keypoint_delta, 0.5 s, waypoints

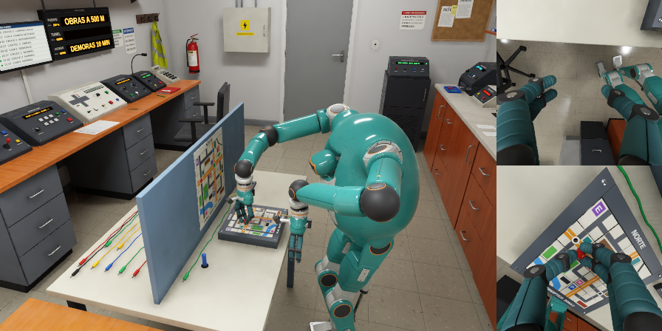R -25 834 1233, 0 100 0, -59 0 81, 2, tips 0 -11 145, 12 9 147, -12 8 146. L 158 792 981, 1 100 0, 27 0 96, 67, tips 0 43 145, 12 -42 147, -12 -42 147. Base. Camera 910, -1 43 90, 100 1 0

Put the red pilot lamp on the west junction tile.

R499505488497499503502499496t500508496i500492497m500495497 L500500500501500505499500496t500500500i500499500m500499500 B500500500
